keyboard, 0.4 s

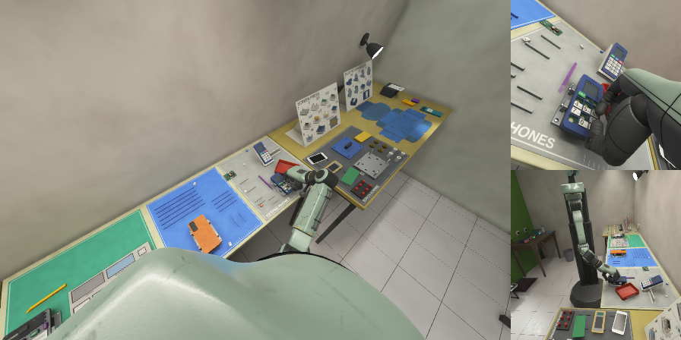R 190 770 513, -5 99 10, -54 -12 83, 1, tips 22 42 125, 24 73 129, 8 53 88, -14 49 78. Base. Head 40 52. Camera 806, 0 78 62, 100 0 0

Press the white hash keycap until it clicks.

> a1 r15 z6 thumb 0 -2 3 index -1 0 1
